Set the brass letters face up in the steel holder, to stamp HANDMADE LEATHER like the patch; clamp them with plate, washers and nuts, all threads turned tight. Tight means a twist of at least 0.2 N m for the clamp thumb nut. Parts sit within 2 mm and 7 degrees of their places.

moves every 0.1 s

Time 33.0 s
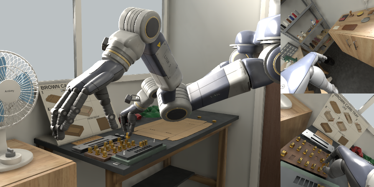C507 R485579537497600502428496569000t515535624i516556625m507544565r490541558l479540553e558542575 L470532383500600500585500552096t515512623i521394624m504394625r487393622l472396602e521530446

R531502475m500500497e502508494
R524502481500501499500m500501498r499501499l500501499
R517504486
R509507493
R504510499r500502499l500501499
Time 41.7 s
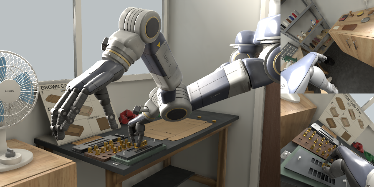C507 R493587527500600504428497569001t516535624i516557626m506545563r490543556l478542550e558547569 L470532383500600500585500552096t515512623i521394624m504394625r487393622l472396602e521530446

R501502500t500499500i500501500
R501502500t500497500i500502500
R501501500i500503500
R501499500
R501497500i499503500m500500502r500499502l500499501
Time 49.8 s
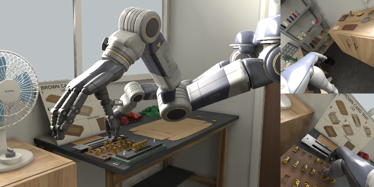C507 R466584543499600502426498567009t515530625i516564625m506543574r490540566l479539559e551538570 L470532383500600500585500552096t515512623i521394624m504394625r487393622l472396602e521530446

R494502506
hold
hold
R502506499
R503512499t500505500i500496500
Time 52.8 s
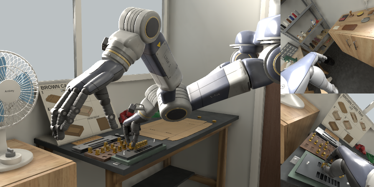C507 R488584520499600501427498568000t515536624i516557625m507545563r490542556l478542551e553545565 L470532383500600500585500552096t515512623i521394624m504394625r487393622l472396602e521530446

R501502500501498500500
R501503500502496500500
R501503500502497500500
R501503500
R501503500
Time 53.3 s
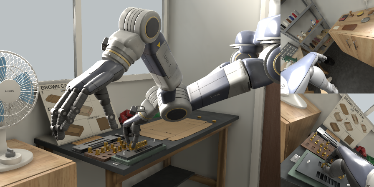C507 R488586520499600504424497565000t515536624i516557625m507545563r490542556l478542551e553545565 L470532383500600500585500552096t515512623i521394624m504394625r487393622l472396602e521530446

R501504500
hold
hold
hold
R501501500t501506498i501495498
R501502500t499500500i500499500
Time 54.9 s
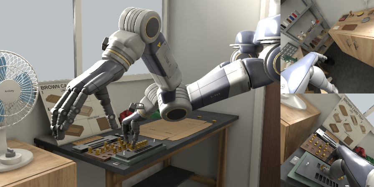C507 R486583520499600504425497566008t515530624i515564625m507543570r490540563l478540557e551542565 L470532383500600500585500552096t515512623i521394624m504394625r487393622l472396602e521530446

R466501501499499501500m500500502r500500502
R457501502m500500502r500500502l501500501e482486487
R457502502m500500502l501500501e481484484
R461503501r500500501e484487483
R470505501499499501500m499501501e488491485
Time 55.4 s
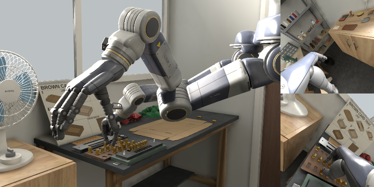C507 R464584521499600503424497565008t515530624i515564625m507543573r490541566l479540559e542536557 L470532383500600500585500552096t515512623i521394624m504394625r487393622l472396602e521530446

R480505501
R490503500
R498501500m500500501
hold
hold
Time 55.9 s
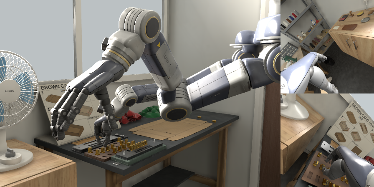C507 R459585521498600502424497564009t515530624i515564625m506543574r490541566l479540559e541534554 L470532383500600500585500552096t515512623i521394624m504394625r487393622l472396602e521529446

hold
hold
R501507500
R500513500t500503500i500496500
R500512500t500504500i501495500
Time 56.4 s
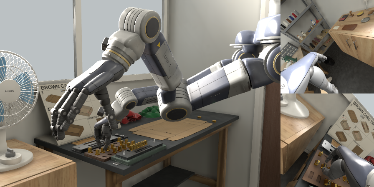C507 R458588521498600502424497564006t515531624i515562626m506543574r490541566l479540559e541535553 L470532383500600500585500552096t515512623i521394624m504394625r487393622l472396602e521529446

R501508500t500504500i501495500
R501505500t500504500i501495500
Rt500504500i500495500
Rt500499500i500497500
R501499501t500504499i500495498m500500499
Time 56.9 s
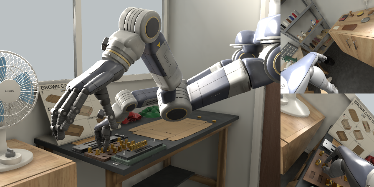C507 R458590521498600502424497564002t515534625i516557626m506543574r490541566l479540559e541536553 L470532383500600500585500552096t515512623i521394624m504394625r487393622l472396602e521529446

R501494501t501508497i502491496m500500497r500500497l500500498
R502488500t502512496i502490496
R506482499500501500500t501512496m500500497r500500497l501500497
R513478498m500500497r500500497
R526482496m500500497l501501498e505499514
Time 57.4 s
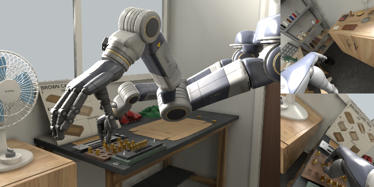C507 R462581520498600502424497565000t515535624i516556625m506544570r490540562l479540556e541535555 L470532383500600500585500552096t515512623i521394624m504394625r487393622l472396602e521529446

R539489494500501500500m500500497r500500497l500500498e510505517
R544496492e513511514
R543500492m500500497r500501497l500500498e514513510
R534502494500501499500e511511507
R524504496m500500497r500501498l500501498e507508504
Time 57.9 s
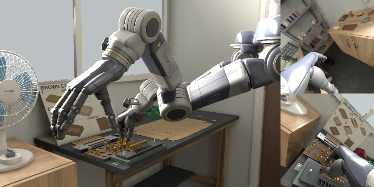C507 R483579517497600502425497566000t515535624i516556625m506544566r490541558l479540553e548540563 L470532383500600500585500552096t515512623i521394624m504394625r487393622l472396602e521530446

R514508498e505506502
R506510500t502511497m500501498r499501498e504504500
R502512501e503504500
R501512501m500501498r499501499l500501499e503504500
R501507501e502502500
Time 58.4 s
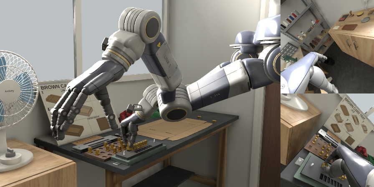C507 R485584517498600502425497566000t515536624i516557625m506545563r490542556l478541551e550543563 L470532383500600500585500552096t515512623i521394624m504394625r487393622l472396602e521530446

hold
hold
hold
R500501500501502499500
R500502500501503499500
R500503500501502499500
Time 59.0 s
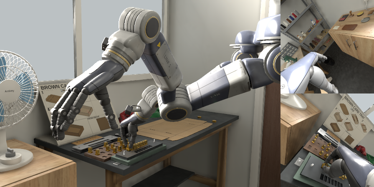C507 R485585517499600503427497568000t515536624i516557625m506545562r489542556l478542551e550543562 L470532383500600500585500552096t515512623i521394624m504394625r487393622l472396602e521530446

R501504500
R501504500
R501504500
hold
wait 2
R501501500t501505498i501495498
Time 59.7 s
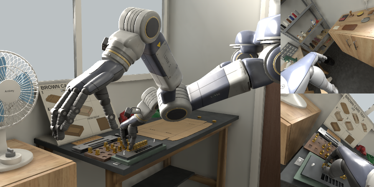C507 R485587517500600504427498568000t515536624i516557625m506545562r489542556l478542551e550543561 L470532383500600500585500552096t515512623i521394624m504394625r487393622l472396602e521530446

R501502500t501500500i500499500
R501503500t500498500i500501500
Rt500497500i500503500
Rt500497500i500503500
R501499500
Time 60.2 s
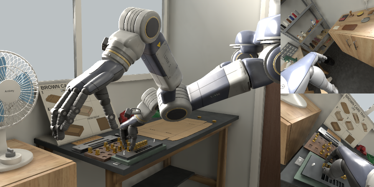C507 R485587517500600504427498568006t515532624i517560625m506545562r489542556l478542551e550544561 L470532383500600500585500552096t515512623i521394624m504394625r487393622l472396602e521530446

R501497500t500499500i499502500m500500502r500498503l500499501
R501494500i499502500m500499507r500498506l501498505
R501491500m500499505r501498506l500499504
R501490501t500499500i500502500m500499507r500500503l501498503
R500493509i500501500m500500505r500500502l501498503
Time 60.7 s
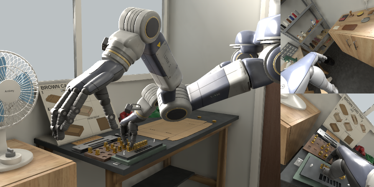C507 R485583518500600503427498568007t515531624i516563626m506544570r490540562l478539556e549543562 L470532383500600500585500552096t515512623i521394624m504394625r487393622l472396602e521530446

R499498520500499501500t500499500m500500505r500500502e507497515
R497500530r500500502e512497521
R497500537499499500500m500500502r500500502l500500501e516499523
R497501540499499500500r500500502e519499524
R497501540l500501501e520499523
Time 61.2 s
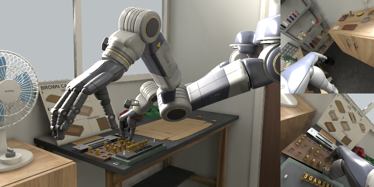C507 R483583536499600502426498567008t515530624i516564626m506544574r490540565l479538558e556542573 L470532383500600500585500552096t515512623i521394624m504394625r487393622l472396602e521530446

R497503537500499501500e519500519
R498506532500499501500l500501501e517501515
R499506525499499501500e513500511
R499503517
R500501509500499500500
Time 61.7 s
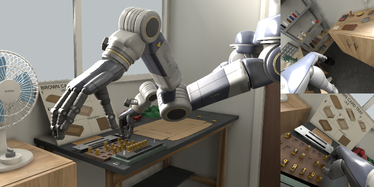C507 R481585550498600501425498566008t515530624i516564626m506544574r490540566l478539559e564542580 L470532383500600500585500552096t515512623i521394624m504394625r487393622l472396602e521530446

hold
R500501500
hold
R501502500
R501507500
R501512500t500503500i500495500
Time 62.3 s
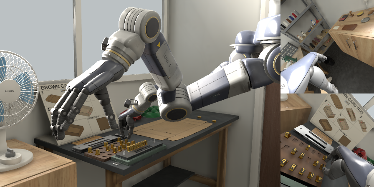C507 R481586551498600501424498565008t515530624i516564626m506544574r490540566l478539559e565542581 L470532383500600500585500552096t515512623i521394624m504394625r487393622l472396602e521530446

R501511500t500504500
R501508500i500494500
R501505500t500504500i501494500
R501503500i501494500
Rt500502499i501496498
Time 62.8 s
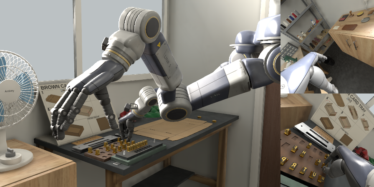C507 R481590551498600502424498565001t515534624i516557627m506544574r490540566l478539559e566544580 L470532383500600500585500552096t515512623i521394624m504394625r487393622l472396602e521530446

R501499499t500506498i501493497m500500498r500500498l501500499
R501494499t501511496i502489495m500500497r500500497l501500497
R502488500m500500497r500500497
R505483497t501511497m500500497r500500497l501500497
R509481494500501500500i501489496m500500497r500500497e497493503
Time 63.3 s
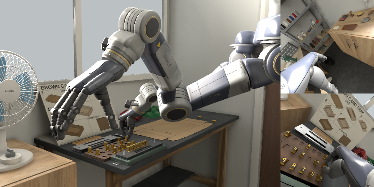C507 R482585550499600501424498565000t515535624i517556625m506544571r490540562l479539556e565543580 L470532383500600500585500552096t515512623i521394624m504394625r487393622l472396602e521530446

R516483488m500500497r500500497l500500498e499496503
R525487482m500500497r500500497l500500498e503501501
R533494477500501500500e505507498
R536499474m500500497r500501498l500501498e505509496
R534501475e504509495
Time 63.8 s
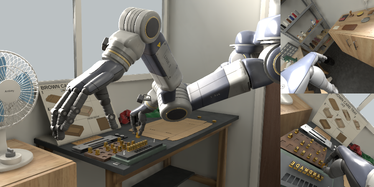C507 R496579540498600501426497567000t515535624i516556625m507544566r490540559l479540553e567544580 L470532383500600500585500552096t515512623i521394624m504394625r487393622l472396602e521530446

R530501478500501500500t502511497m500500497r500501498l500501498
R524502483
R517503488
R509507494m500501499r499502499l500501499
R503510498
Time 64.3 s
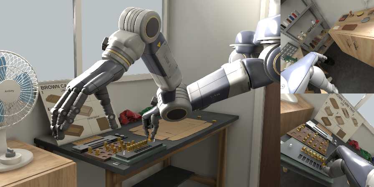C507 R508580532498600502426497567000t515535624i516556625m507544563r490541556l478541551e569549578 L470532383500600500585500552096t515512623i521394624m504394625r487393622l472396602e521530446

R502512501
R502512501
R501507501
hold
hold
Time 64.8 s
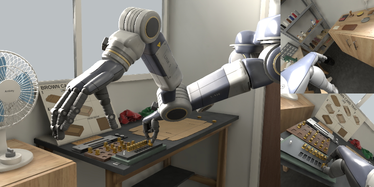C507 R508585533498600501426498567001t515535624i516556625m507545563r490542556l478542551e571550578 L470532383500600500585500552096t515512623i521394624m504394625r487393622l472396602e521530446

R500501500499498498500
R500502501498497496500e498495504
R500503501
R501503501
R501504500
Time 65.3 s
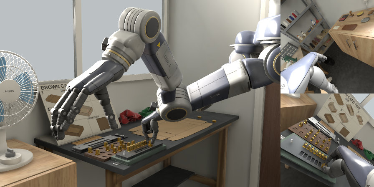C507 R508585533502600500424501566001t515535624i516556625m507545563r490542556l478542551e571549579 L470532383500600500585500552096t515512623i521394624m504394625r487393622l472396602e521530446

R501504500
R501503500
hold
hold
R501501500t501508497i501492497
R501502500t500503499i500497499
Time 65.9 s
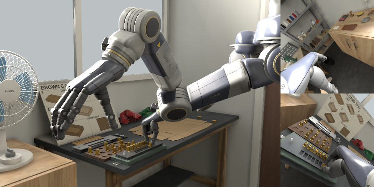C507 R508587533502600500424501565001t515535624i516556625m507545563r490542556l478542551e572549579 L470532383500600500585500552096t515512623i521394624m504394625r487393622l472396602e521530446

R501502500t500499500i500501500
R501502500t500498500i500502500
R501501500t500497500i500503500
R501499500t500497500i499503500
R501497500t500498500i499504500m500500502r500499501l500499501
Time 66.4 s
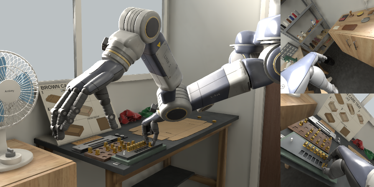C507 R508587533502600500424501566006t515531624i516560625m507545563r490542556l478542551e572550579 L470532383500600500585500552096t515512623i521394624m504394625r487393622l472396602e521530446

R501494499m500501504r500497503
R501491499m500499506r500498506l500499504
R499490501t500499500i500502500m500499503
R491494507m500498505l501499506
R481498514m499499505r500500502l501499504
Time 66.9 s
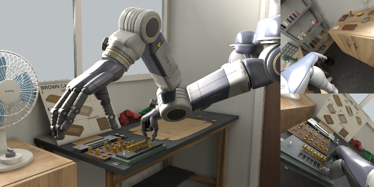C507 R506583534502600500424501566008t515530624i515564625m507544569r490540562l478540556e570548579 L470532383500600500585500552096t515512623i521394624m504394625r487393622l472396602e521530446

R471500522500499500500m499500505r500500502l500500502e494489506
R464501527r500500502l500500502e492486507
R461501529r500500502e491486505
R460500529500500502500r500500502e489487503
R463502528
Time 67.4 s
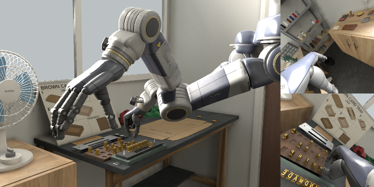C507 R486583548501600500424501565009t515530624i515564626m506544574r490540565l478539559e565541581 L470532383500600500585500552096t515512623i521394624m504394625r487393622l472396602e521530446

R467504525500499501500l501500500
R475505519
R484505512
R492503506
hold
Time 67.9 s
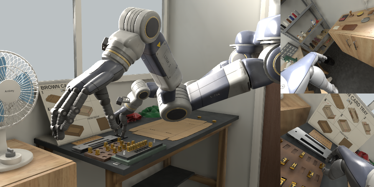C507 R473585557501600500423501564009t515530624i515564626m506544574r490540566l479539559e561539580 L470532383500600500585500552096t515512623i521394624m504394625r487393622l472396602e521530446

hold
hold
R500507500
R499513499t500503500i500495500
R500513499t500504500e500502498
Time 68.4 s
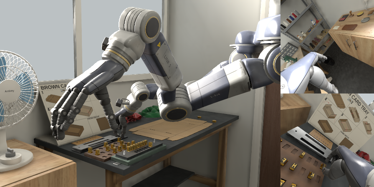C507 R473587557501600500423501564008t515530624i515563626m506544574r490540566l479539559e561540579 L470532383500600500585500552096t515512623i521394624m504394625r487393622l472396602e521530446

R501509500i500494500e501500500
R501505500t500504500i501494500
Ri501494500
Rt500500499i500498499
R501499500t501504498i501494497m500500499r500500499l500500499
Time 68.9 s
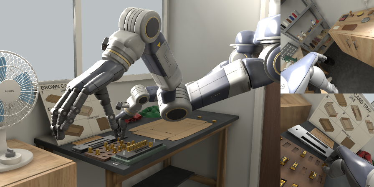C507 R473590557501600500423501564002t515534624i516557626m506544574r490540566l479539559e562540579 L470532383500600500585500552096t515512623i521394624m504394625r487393622l472396602e521530446

R501494500t501509497i502490496m500500497r500500497l500500497
R501488500t501512497i502490496
R504483497m500500497r500500497l501500497
R509481493m500500497r500500497
R516483486t501510497m500500497l501501498
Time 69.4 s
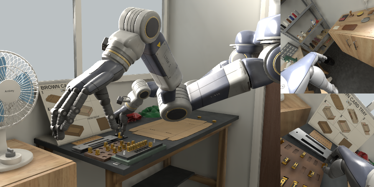C507 R474583555501600500423501564000t515535624i517556625m506544570r490540561l479540556e562539580 L470532383500600500585500552096t515512623i521394624m504394625r487393622l472396602e521530446

R524487479500501501500i501489496m500500497r500500497l500500498e503500503
R530493474
R533498471m500500497r500501497l500500498
R535501469500501499500
R535502470m500500497l500501498e502508494
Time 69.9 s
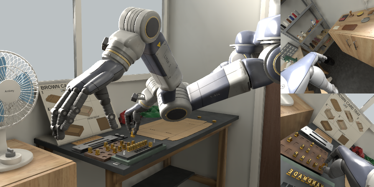C507 R491579541500600500424500565000t515535624i516556625m506544566r490540558l479540553e565543580 L470532383500600500585500552096t515512623i521394624m504394625r487393622l472396602e521530446

R532501472e500506494
R528501475m500501497r500501499l500501499e499507493
R522502480e498506493
R516504487500501500500
R509507494r499502499
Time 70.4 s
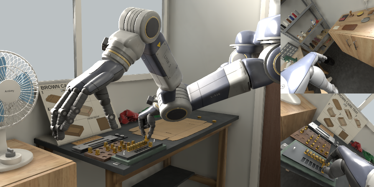C507 R504579530500600500425500566001t515535624i516556625m506545563r490541556l478541551e565546577 L470532383500600500585500552096t515512623i521394624m504394625r487393622l472396602e521530446

R504510498500500499500
R501512501
R501512502
R501507501
hold
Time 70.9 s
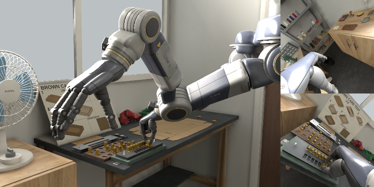C507 R505585530500600500425500566001t515535624i516556625m506545562r489543556l478541551e567548577 L470532383500600500585500552096t515512623i521394624m504394625r487393622l472396602e521530446

hold
R501502500500501500500
R501503500
R501503500500501501500
R501503500
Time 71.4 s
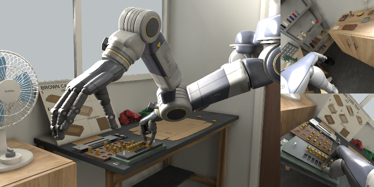C507 R505586530500600500426500567001t515535624i516556625m506545562r489543556l478541551e568549576 L470532383500600500585500552096t515512623i521394624m504394625r487393622l472396602e521530446

R501503500
R501504500
hold
hold
hold
R501501500t501505499i501495499
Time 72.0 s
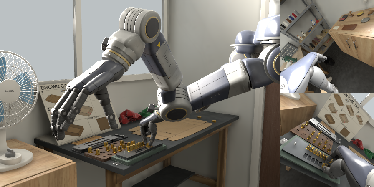C507 R505587530500600500426500567001t515535624i516556625m506545562r489543556l478541551e568549576 L470532383500600500585500552096t515512623i521394624m504394625r487393622l472396602e521530446

R501502500t501500500i500499500
Rt500498500i500501500
R501502500t500497500i500502500
Ri500503500
R500500500
